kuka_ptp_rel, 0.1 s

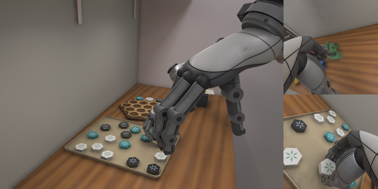R joints -1 79 -15 119 -141 62 -115, 468 -458 44, 0 0 -100, 92 -39 0, 36, tips 14 25 134, 26 77 136, 7 78 135, -10 43 66. L joints 88 41 -64 119 61 -98 92, 613 5 351, 0 0 -100, -100 0 0, 104, tips 9 10 133, 25 -112 135, 6 -113 135, -11 -113 131. Torso joints 777. Base. Camera 793 254 514, -31 -88 -36, -95 32 4

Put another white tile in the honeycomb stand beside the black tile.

R: PTP_REL {A1 -2.03, A2 1.59, A3 1.68, A4 0.14, A5 0.40, A6 0.40, A7 2.73}
R: GRIP(21.9)
